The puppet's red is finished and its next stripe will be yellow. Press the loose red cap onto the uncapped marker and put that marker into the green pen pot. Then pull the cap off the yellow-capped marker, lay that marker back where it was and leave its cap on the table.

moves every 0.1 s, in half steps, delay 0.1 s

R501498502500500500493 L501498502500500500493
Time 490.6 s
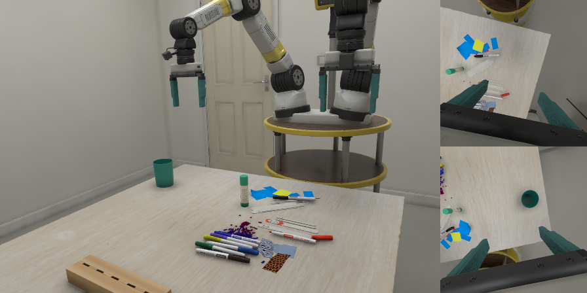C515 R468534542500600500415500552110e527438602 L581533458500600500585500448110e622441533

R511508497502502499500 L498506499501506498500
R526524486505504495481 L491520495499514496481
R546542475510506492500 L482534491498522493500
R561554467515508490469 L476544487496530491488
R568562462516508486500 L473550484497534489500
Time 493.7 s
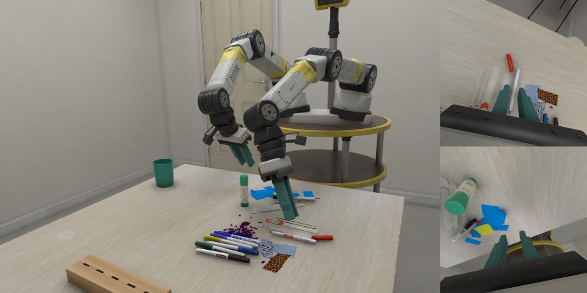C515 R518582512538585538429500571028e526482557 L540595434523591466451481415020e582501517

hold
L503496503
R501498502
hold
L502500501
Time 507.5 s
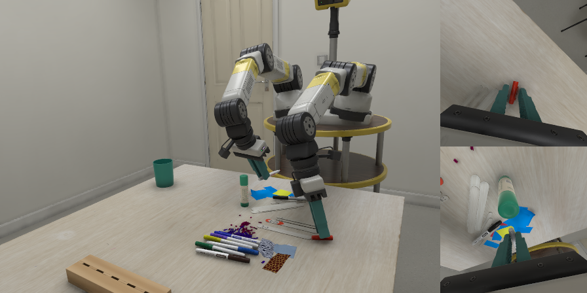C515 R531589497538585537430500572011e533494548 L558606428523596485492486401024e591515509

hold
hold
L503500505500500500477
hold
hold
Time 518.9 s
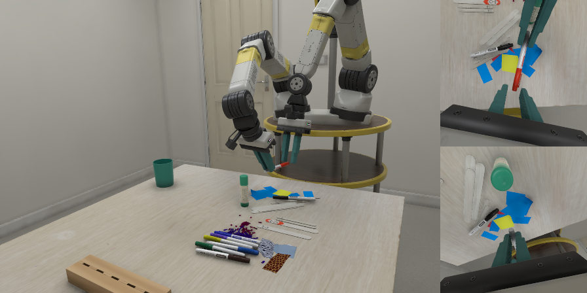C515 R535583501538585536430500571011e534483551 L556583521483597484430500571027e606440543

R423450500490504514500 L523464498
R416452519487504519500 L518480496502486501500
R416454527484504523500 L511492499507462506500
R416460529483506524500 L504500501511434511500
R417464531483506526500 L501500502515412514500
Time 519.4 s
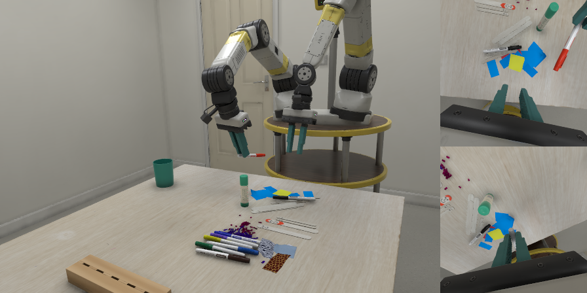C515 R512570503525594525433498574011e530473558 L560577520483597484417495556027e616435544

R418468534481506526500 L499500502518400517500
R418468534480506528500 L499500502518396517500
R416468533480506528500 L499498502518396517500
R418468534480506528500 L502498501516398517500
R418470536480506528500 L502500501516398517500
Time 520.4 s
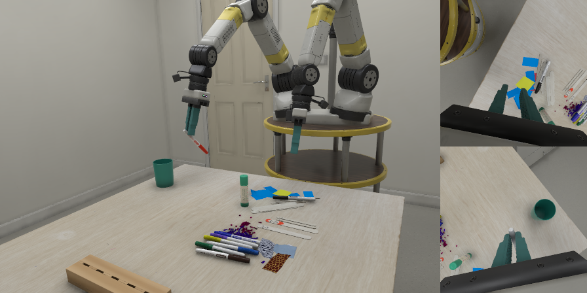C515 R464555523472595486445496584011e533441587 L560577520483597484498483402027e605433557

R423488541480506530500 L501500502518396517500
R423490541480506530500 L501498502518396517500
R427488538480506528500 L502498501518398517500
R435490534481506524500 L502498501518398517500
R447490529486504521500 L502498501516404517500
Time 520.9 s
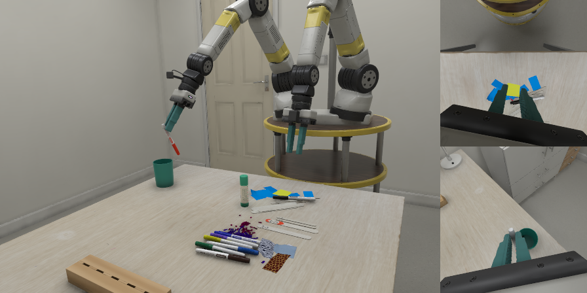C515 R445553532450582472450499587011e533439591 L560577520483597484577503436027e602433560

R460492525490504516500 L502500501513418514500
R477494515493502511500 L504500501510444511500
R490496506 L501498502505474505500
L502498501
R504498501500502500500
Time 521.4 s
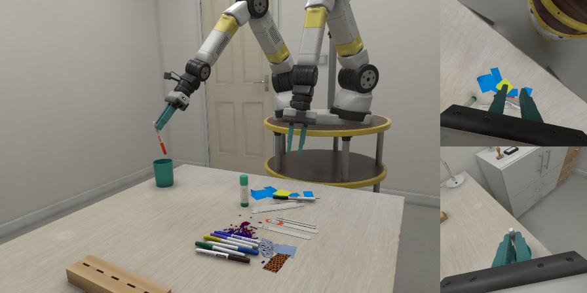C515 R437552537441574468452500588011e533440589 L560577520483597484598515486027e600433563

R504498501
hold
hold
R502518501
R502540501
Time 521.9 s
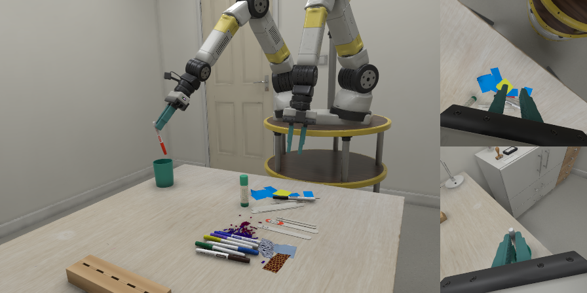C515 R437553537441575468453500588011e533441588 L560577520483597484598515486027e600433563

R502560501
R503572503
R503578503
R501576502
R502560501
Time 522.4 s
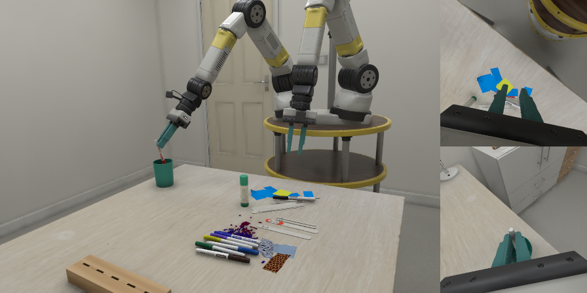C515 R437573537441575469453500588011e528452577 L560577520483597484598515485027e600433563

R504540501
R504524501
R504516501500500500513
R502506499
hold
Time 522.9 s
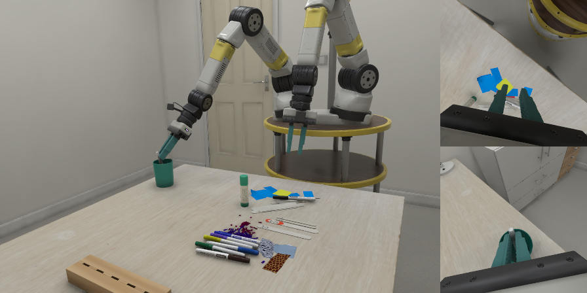C515 R437580537441574468453500588018e526457573 L560577520483597484598515485027e600433563

hold
hold
hold
hold
R507482504498500499500 L499498481499494504497
R512464508497502497500 L495498455498488508493
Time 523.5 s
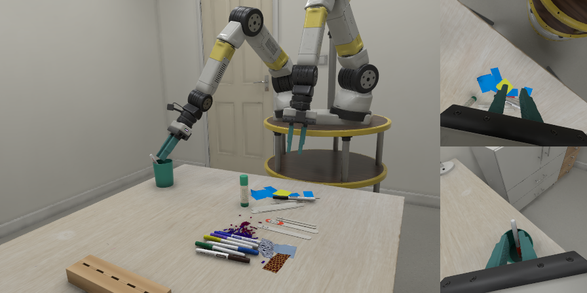C515 R437580537441575468453500588024e526456574 L560577520483597483598515486027e600433562

R519448507497504495500 L491498433499482512500
R524442504496504493500 L489496418498478514488
R528452487492506490500 L489496410498476516500
R529468469492508485500 L487496410498476516495
R532490442488512482500 L487496410498476516500
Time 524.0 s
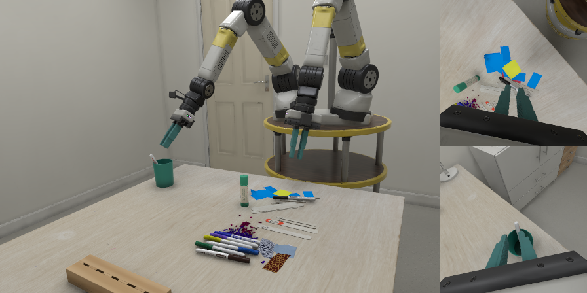C515 R443568535445577467457508590024e529446584 L557576499475594478596526505010e604438548

R535510424487514480500 L487496411497476518500
R538522411485514477500 L489496410497474518500
R540526407483514477500 L489498412498476516490
R540526405483516477500 L482500414496476515500
R538526405484516475476 L477502415496476515500
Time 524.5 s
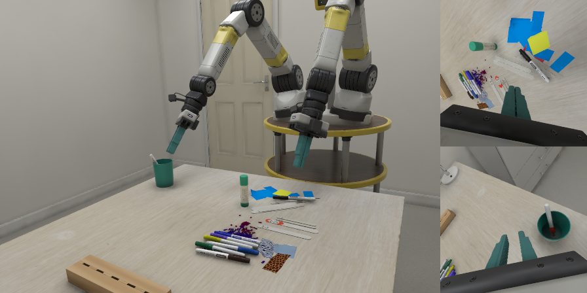C515 R452572513457582463473528592024e527453578 L553576474468590469588540526000e608445534

R538526405484514475500 L472506420497476518500
R538526407483514477500 L466512425497476518500
R541524403483514477500 L460518427498476516500
R538524405483516477500 L453522429498476516500
R536524404482516476500 L450524431496474515500
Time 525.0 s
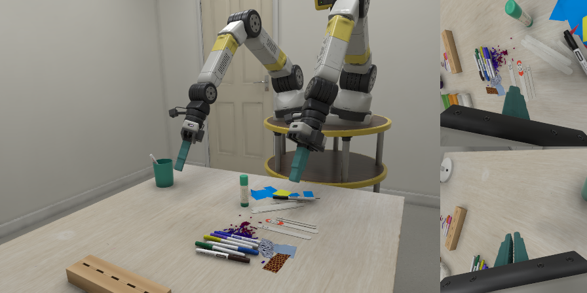C515 R463580486470585456496545589000e523466568 L543580451463584460572553544000e604458524

R539524403482514476500e482568466 L450524433495474517500
R538524407483514477500e487572465 L447524434495476517500
R538526405483516477500e494578461 L450526433498476516500
R536528406483516479500 L449528435498478516500
R535532410485514479500 L451532437496478515500
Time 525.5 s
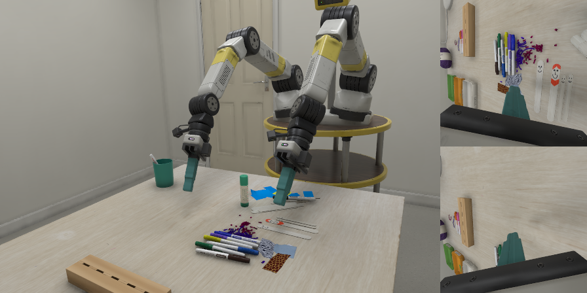C515 R473588458482583447521556580000e522484558 L529588432462577449551563558000e592476519

R534534418486512482500 L457534445497480512500
R529534429488510484500 L460534456497484510500
R520528447490506489500 L467526468495488509500
R516520465493504494500 L479518478497492505500
R509508482495504497500 L490508489499496504500
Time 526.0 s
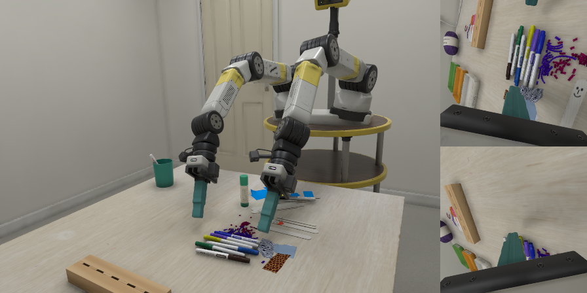C515 R480597439489579440536559572000e525505551 L518597419463572442535569564000e579496521

hold
hold
hold
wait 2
L503496503
hold
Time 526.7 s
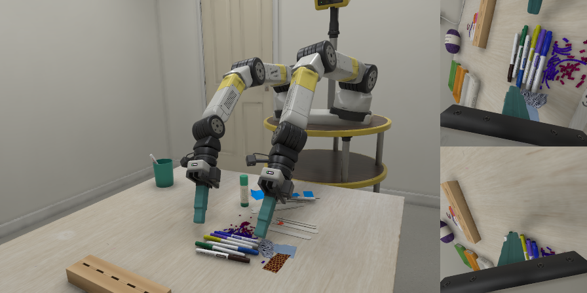C515 R480598437489578439538560570000e525506550 L517598418463572441534569564000e579497521

L503498503
hold
hold
R496510493 L498510491
R492522483 L495522482499500498500
R497530489500502500500 L495528488
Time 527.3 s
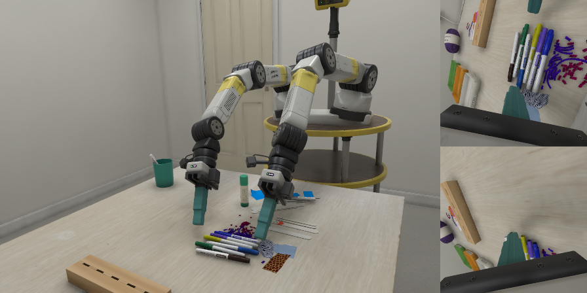C515 R479600435489579439538560571000e526513549 L517600415463572441534569564000e577502521

R501524498 L498524499
R503518503 L503518503
R503512505 L503512503
R503506505 L503504503
hold
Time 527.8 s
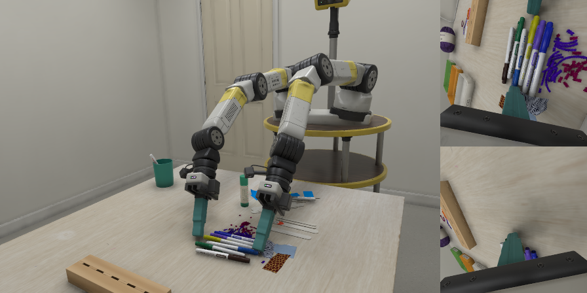C515 R479606434488579439539560570000e526519549 L516605415464572441534569563000e576507521

hold
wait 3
R505496505
hold
R503496505
hold
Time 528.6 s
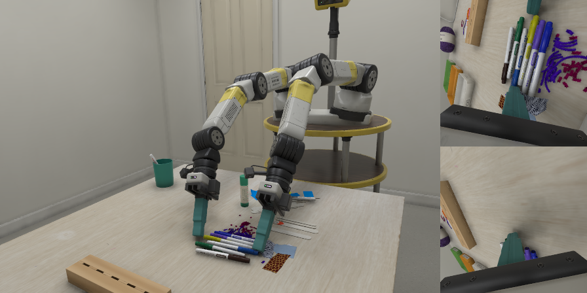C515 R479605434488578439539560570000e526518549 L516605415464572441534569563000e576507521

hold
R505500505501502504500 L503500503
R505502505504504507500 L501502502
R506500502503504505500 L501500504
R508498500 L498500506
R508498502 L498498506
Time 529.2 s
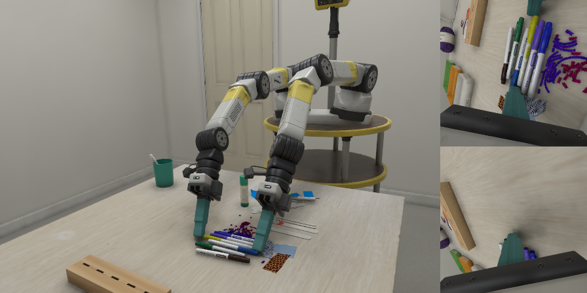C515 R480606434484579441538560570000e529517547 L515606415464572441534569563000e576508521

R508498502 L498498506
R506498502 L498498506
R506496502
R508492502 L498494506
R508486502 L498488506
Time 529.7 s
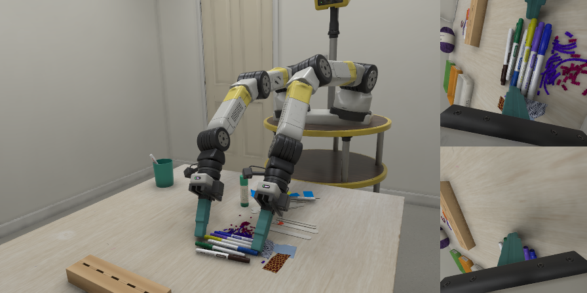C515 R481606434484579441538560570000e529516547 L515605416464572441534569563000e575508522

R506480502 L497480505
R506476500 L498476506
R506484500 L498482506
hold
hold
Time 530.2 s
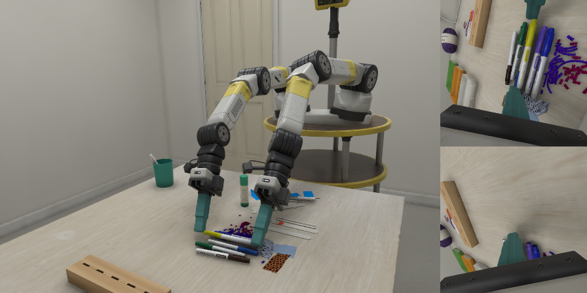C515 R481602434484579441538560570000e529514547 L515602416464572441534569563000e575505522

R508496502
hold
hold
R506490508501500498500 L494490513502502501500
R504484518503500497500 L490484522504502499500e485498517
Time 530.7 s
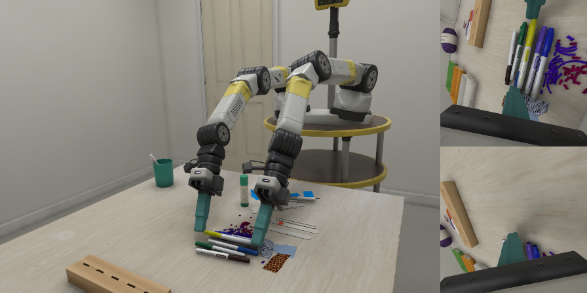C515 R481602435484579441539560570000e529512547 L515602416464573441535569564000e575504523

R496480532508502494500 L482482537511504497500e471502530
R489484549515502492500 L472484550516504494500e466508534
R483488564520502489500 L466486563522504489500e468512535
R481492571521504485500 L464492573524506488500e471518531
R480498575521504485500 L465496576524506488500
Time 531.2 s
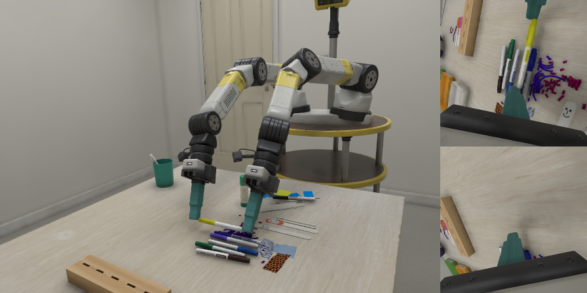C515 R476599447488587452544548576000e526505549 L510599427468582452541557571000e568503530

R480498573521504485500 L465498577524506488500
R480500575521504485500 L463500577524506488500
R480502575520504487500 L463502575522506487500
R481506571518504488500 L466506574520504489500
R483508564513502489500 L469508570517504492500
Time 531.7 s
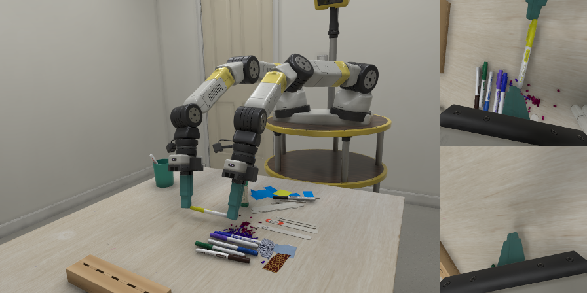C515 R468600469498596471553526581000e519503555 L500600448479594473551534579000e563509536

R487512555510502492500 L473512561512502495500
R492516544505500495500 L478516550509502498500
R497518528503500497500 L484518535
R502518515 L489516524
R507514506 L494514515
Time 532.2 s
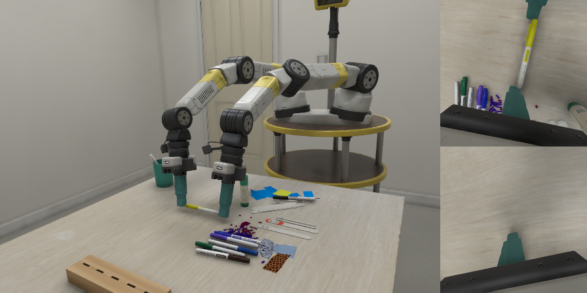C515 R464605479501597477555519582000e515503558 L496605458482596479553528580000e561512538

R506508502 L495508509
R504504501 L501504502
R499500504 L506498500
R497492505 L509490498
R496484507498500499524 L509484496502500501521
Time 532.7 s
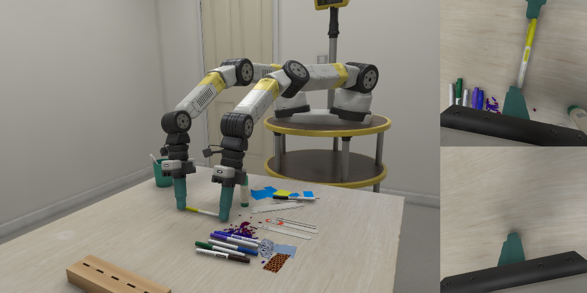C515 R463607480502597477555519582000e514504558 L496606458481596479553528580000e561513538

R501474504498498493500 L506476502507502506500
R506468500497498487500 L501470504513504512500
R520470495494498484500 L490472514517506515500
R531476492494498484500 L484478523520506518500
R539482488495496482500 L478482529520506520500
